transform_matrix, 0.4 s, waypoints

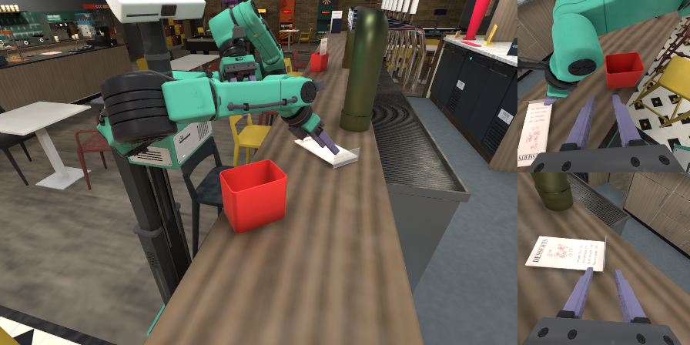R 521 0 1265, 52 44 -73, 68 -73 5, 40. L 334 -69 1373, 45 -52 -73, -76 -65 0, 34. Camera 512 -647 1588, -23 81 -54, 96 27 -2
right matrix: 0.517 0.678 0.523 0.521 0.519 -0.734 0.437 0.000 0.680 0.045 -0.731 1.265; gripper: 0.040
left matrix: 0.476 -0.756 0.449 0.334 -0.552 -0.654 -0.517 -0.069 0.685 -0.001 -0.729 1.373; gripper: 0.034

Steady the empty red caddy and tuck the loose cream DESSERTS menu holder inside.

right matrix: 0.515 0.678 0.524 0.551 0.522 -0.734 0.436 0.025 0.680 0.049 -0.732 1.222
left matrix: 0.476 -0.756 0.448 0.335 -0.552 -0.654 -0.518 -0.068 0.685 -0.001 -0.729 1.373
